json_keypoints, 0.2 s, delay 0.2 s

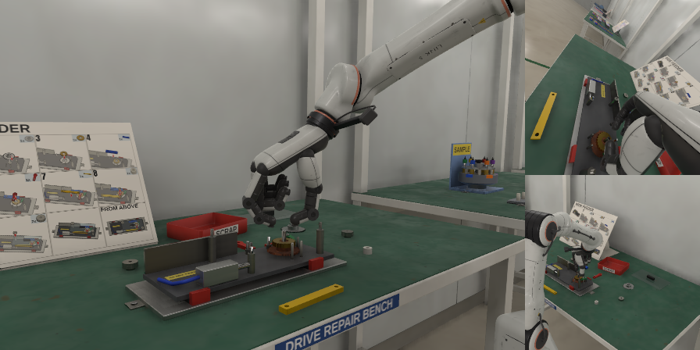R 426 436 73, 0 1 -100, 12 99 1, 12, tips 24 43 154, 25 90 156, 9 62 106, -14 57 93, -30 55 85. Camera -282 726 259, 94 -33 -12, -33 -94 0
{"arm": {"points": [425.6, 435.5, 193.3, 423.7, 420.4, 73.2, 427.6, 452.0, 73.4], "thumb": [24.4, 42.9, 154.5], "index": [24.6, 90.4, 156.1], "middle": [9.2, 61.6, 105.6], "ring": [-13.7, 57.0, 93.4], "little": [-30.2, 55.5, 84.6]}}

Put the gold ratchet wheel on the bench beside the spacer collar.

{"arm": {"points": [426.3, 435.5, 185.9, 423.7, 414.3, 65.9, 428.9, 457.6, 66.0], "thumb": [23.4, 33.3, 155.0], "index": [23.6, 100.1, 156.2], "middle": [9.2, 61.7, 105.7], "ring": [-13.8, 56.9, 92.9], "little": [-30.0, 55.6, 84.8]}}
